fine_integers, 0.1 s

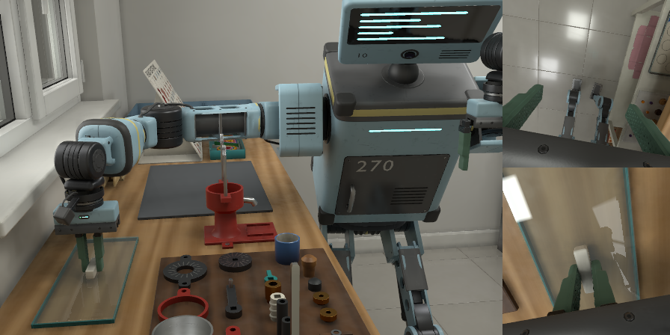R 455 -679 877, 1 0 -100, 7 -100 0, 16. L 421 99 1051, 0 0 -100, 0 -100 0, 110. Base. Camera 1380 -383 1328, -96 1 -28, 2 100 -2
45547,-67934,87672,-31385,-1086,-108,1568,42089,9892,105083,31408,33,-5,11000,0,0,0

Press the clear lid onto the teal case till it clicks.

45548,-67933,88272,-31394,-1082,-104,936,42090,9894,105082,31408,33,-6,11000,-11,12,-2
